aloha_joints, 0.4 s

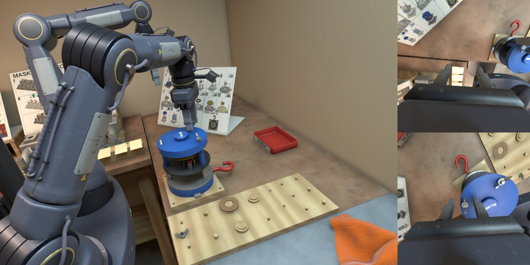R joints -40 49 12 67 -22 82 86, 431 133 205, 0 0 -100, -50 -86 0, 46. L joints -7 -1 -11 87 -20 92 -5, 370 347 313, 0 0 -100, 1 -100 0, 62. Torso joints 459. Base. Camera 300 -563 525, 18 87 -45, 95 -28 -16
[-0.117, -0.010, -0.187, 1.519, -0.354, 1.600, -0.079, 0.56, -0.700, 0.854, 0.210, 1.164, -0.389, 1.423, 1.500, 0.42, 0.459, 0.000, 0.000, 0.000]

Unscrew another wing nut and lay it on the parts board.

[-0.117, -0.010, -0.187, 1.519, -0.353, 1.600, -0.079, 0.56, -0.710, 0.845, 0.211, 1.183, -0.385, 1.419, 1.515, 0.08, 0.459, 0.000, 0.000, 0.000]
